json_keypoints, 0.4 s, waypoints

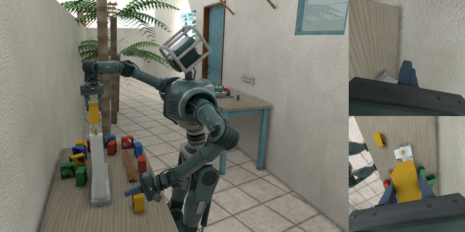R 520 -39 511, 0 0 -100, 100 1 0, 48. L 404 345 229, 91 -24 -34, 33 -9 94, 0. Base. Camera 492 1413 865, -25 -93 -27, -96 26 0
{"right": {"points": [520.8, -38.4, 631.4, 486.5, -39.2, 511.5, 554.3, -38.6, 511.3]}, "left": {"points": [294.7, 373.3, 270.3, 407.0, 343.6, 238.7, 400.5, 345.5, 219.9]}, "base": [0.0, 0.0, 0.000]}

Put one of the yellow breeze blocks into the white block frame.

{"right": {"points": [518.0, -36.6, 563.3, 487.6, -36.4, 443.7, 545.5, -36.4, 443.0]}, "left": {"points": [292.5, 220.1, 308.5, 407.2, 198.9, 278.5, 400.8, 200.4, 259.6]}, "base": [0.0, -0.1, 0.000]}
